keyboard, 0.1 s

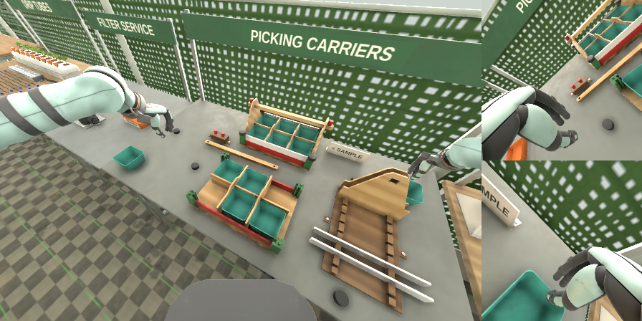R 634 494 365, -7 99 -12, 53 14 84, 15, tips 12 25 104, 18 53 105, 3 53 105. L -241 338 420, -1 100 -1, -34 -1 -94, 18, tips 13 -24 104, 18 -55 106, 3 -55 105. Base. Head 0 42. Camera 578, 0 75 66, 100 0 0

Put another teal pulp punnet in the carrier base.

R> d1 f6 x1
